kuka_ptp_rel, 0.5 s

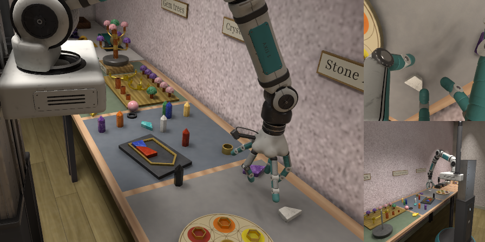R joints 10 58 93 0 29 -14, 604 -96 903, 0 0 -100, 100 7 0, 58, tips 0 -37 146, 113 -36 129, 22 30 147, -22 30 147, -110 -36 132. Torso joints 867. Base. Camera 104 -775 1480, 29 84 -46, 95 -30 6

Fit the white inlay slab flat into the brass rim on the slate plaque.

PTP_REL {A1 4.94, A2 12.13, A3 -20.58, A4 0.25, A5 8.59, A6 0.95}
